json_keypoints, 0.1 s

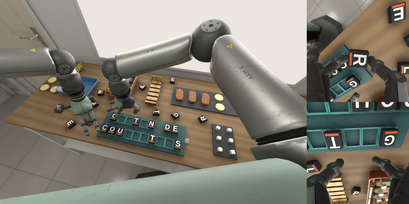R 493 82 78, 14 2 -99, 30 95 6, 58, tips 0 -38 144, 23 101 130, 0 37 146, -23 101 130. L 455 274 95, -16 10 -98, 90 43 -11, 35, tips 0 28 145, 23 -79 145, 0 -25 146, -23 -84 143. Base. Camera 128 -6 640, 58 -8 -81, -13 -99 0
{"right": {"points": [476.4, 79.5, 196.5, 481.3, 45.1, 75.3, 504.3, 119.1, 80.1], "thumb": [0.0, -38.4, 144.5], "index": [23.0, 101.4, 130.2], "middle": [0.0, 37.0, 146.1], "ring": [-23.0, 101.5, 130.3]}, "left": {"points": [474.9, 262.9, 213.1, 480.0, 286.1, 92.3, 430.4, 262.6, 98.2], "thumb": [0.0, 27.9, 144.8], "index": [23.0, -78.7, 145.1], "middle": [0.0, -25.0, 146.5], "ring": [-23.0, -84.3, 142.9]}, "base": [0.0, 0.0, 0.000]}

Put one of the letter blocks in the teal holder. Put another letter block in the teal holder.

{"right": {"points": [484.6, 9.9, 196.3, 484.4, -24.0, 74.7, 504.6, 51.8, 78.9], "thumb": [0.0, -38.9, 145.3], "index": [23.0, 102.0, 129.6], "middle": [0.0, 37.4, 146.1], "ring": [-23.0, 102.3, 128.9]}, "left": {"points": [452.1, 204.3, 213.3, 453.2, 221.3, 92.8, 414.5, 213.3, 98.0], "thumb": [0.0, 20.7, 142.8], "index": [23.0, -79.0, 145.0], "middle": [0.0, -13.9, 143.4], "ring": [-23.0, -88.7, 139.2]}, "base": [0.1, -0.2, 0.000]}
